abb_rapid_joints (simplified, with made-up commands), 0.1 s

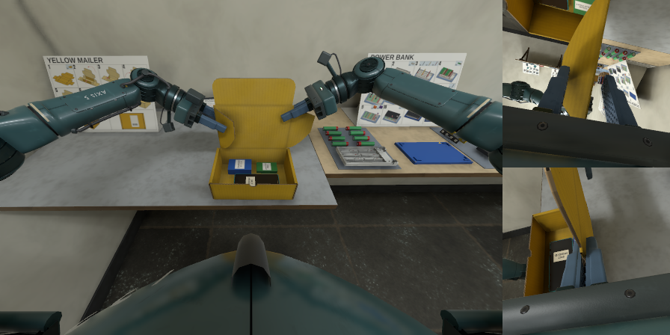R joints 88 44 -84 78 141 -63 -67, 549 -99 196, 1 86 -50, 100 -1 0, 3. L joints 88 42 -87 77 -38 62 -70, 547 83 173, -2 -86 -50, 100 -2 0, 40. Torso joints 308. Base. Head 0 46. Camera 110 0 437, 70 0 -72, 0 -100 0
T_ROB_R: MoveAbsJ [88.5,43.6,-84.1,77.7,140.6,-63.4,-66.6], v10, fine, tool0;
T_ROB_R: g_MoveTo 2.6;
T_ROB_L: MoveAbsJ [87.6,41.7,-87.0,77.0,-37.6,61.6,-70.2], v10, fine, tool0;
T_ROB_L: g_MoveTo 40.0;
Set_torso [307.7];
Set_base [0.0,0.0,0.0];
Set_head [0.0,45.9];

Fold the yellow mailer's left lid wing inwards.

T_ROB_R: MoveAbsJ [88.5,43.5,-84.1,77.8,140.5,-63.1,-66.5], v10, fine, tool0;
T_ROB_R: g_MoveTo 3.7;
T_ROB_L: MoveAbsJ [87.6,41.4,-87.0,77.0,-37.7,61.2,-70.0], v30, fine, tool0;
T_ROB_L: g_MoveTo 39.9;
